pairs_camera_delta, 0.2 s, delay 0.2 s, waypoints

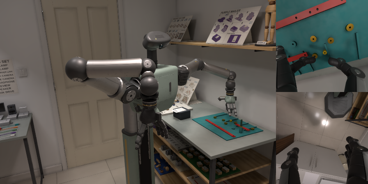R 55 201 940, 5 96 27, 75 -21 63, 126, tips 0 -75 145, 23 74 147, 0 74 147, -23 74 147. L 758 167 1847, 5 97 24, 8 -24 97, 30, tips 0 24 129, 23 -99 132, 0 -23 130, -23 -101 131. Base. Camera 800, -5 -96 -27

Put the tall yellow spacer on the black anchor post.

R: position x=+0 y=+0 z=+0 rotation rx=+0.3 ry=+0.1 rz=-0.2 | L: position x=+4 y=+3 z=+2 rotation rx=-0.9 ry=-16.3 rz=-4.4 grip=+1 thumb thumb_x=+0 thumb_y=+0 thumb_z=+0 index index_x=+0 index_y=-3 index_z=-3 middle middle_x=+0 middle_y=+0 middle_z=+0 ring ring_x=+0 ring_y=-2 ring_z=-2 | base forward=+0 left=+0 turn_left=+0.0
